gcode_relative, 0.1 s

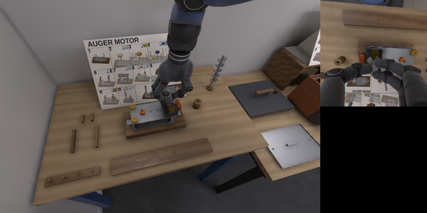R 842 -172 152, 2 3 -100, 20 98 4, 1, tips 0 -14 158, 15 11 160, -15 9 159. Base. Camera 530 34 588, 53 -28 -80, -42 -91 4

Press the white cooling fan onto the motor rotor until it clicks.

G91 G1 X0.1 Y-0.1 Z-2.4 A0.0 B0.0 C0.0 S0.0
M100 (thumb) 0.0 -1.8 0.1
